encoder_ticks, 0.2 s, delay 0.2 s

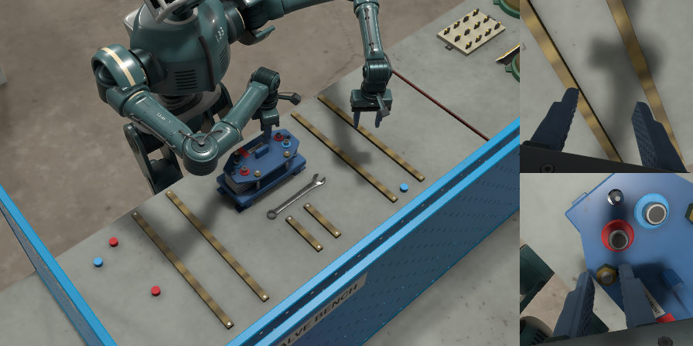R joints 82 -5 -92 106 -98 91 45, 264 103 954, 0 0 -100, 91 -40 0, 25. L joints 111 65 -122 104 95 -75 -2, 438 347 962, 0 0 -100, -62 -78 0, 52. Torso joints 428. Base. Camera 1197 -698 2364, -47 39 -80, 64 77 0
2981,1994,1002,3259,933,3083,2561,25,3307,2788,661,3234,3131,1192,2020,52,428,0,0,2048

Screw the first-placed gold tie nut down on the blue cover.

3009,1993,982,3262,951,3054,1984,25,3307,2788,661,3235,3130,1192,2020,52,428,0,0,2048
